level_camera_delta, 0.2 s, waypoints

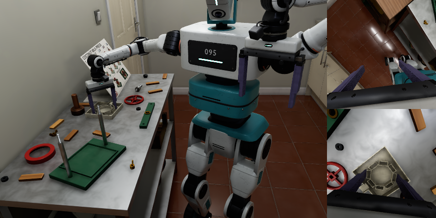R -351 623 1233, 0 100 0, -88 0 -48, 105. L 266 337 682, 0 100 0, -78 0 63, 128. Base. Camera 641, -3 46 89, 100 7 0

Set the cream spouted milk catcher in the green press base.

R500490485500500500489 L500500500500500500500 B499500500
